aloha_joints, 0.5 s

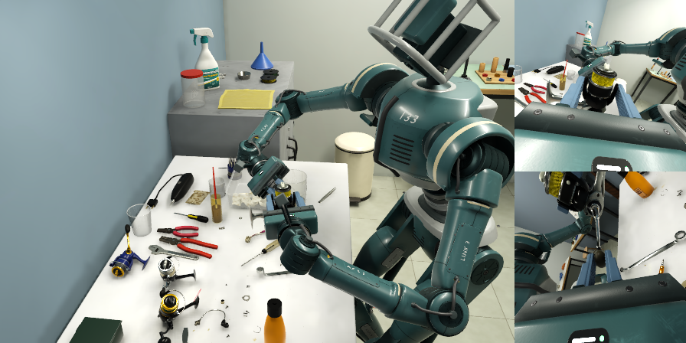R joints 64 48 -81 101 -33 53 -37, 388 -29 936, -27 93 -26, 67 -1 -74, 18. L joints 29 32 -21 100 -57 74 -60, 427 74 1011, -13 -99 -2, -99 13 6, 56. Torso joints 352. Base. Camera 691 967 1609, -19 -85 -49, -97 23 -2
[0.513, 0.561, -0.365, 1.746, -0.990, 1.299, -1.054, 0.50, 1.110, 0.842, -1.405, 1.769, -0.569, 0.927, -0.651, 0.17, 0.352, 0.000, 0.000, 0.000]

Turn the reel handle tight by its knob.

[0.513, 0.561, -0.364, 1.746, -0.990, 1.298, -1.058, 0.42, 1.228, 0.889, -1.319, 1.887, -0.715, 0.863, -0.730, 0.01, 0.352, 0.000, 0.000, 0.000]
